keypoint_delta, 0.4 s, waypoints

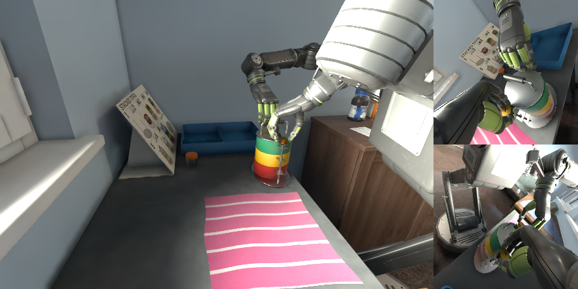R 184 248 750, 1 100 -3, 36 -3 -93, 18, tips 16 32 124, 22 64 125, 4 66 125, -13 61 121, -27 63 109. L 204 248 601, -3 100 1, 89 3 -46, 18, tips 16 -31 124, 21 -63 125, 4 -66 125, -13 -59 122, -28 -62 109. Base. Camera 420, 0 41 91, 100 1 0

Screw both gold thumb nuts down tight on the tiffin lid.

R501501497509500487487501512t501530487i499482493m501491497r500500500 L500502496483499506517500501t501469486i499516494m500512495r500500500 B500500500
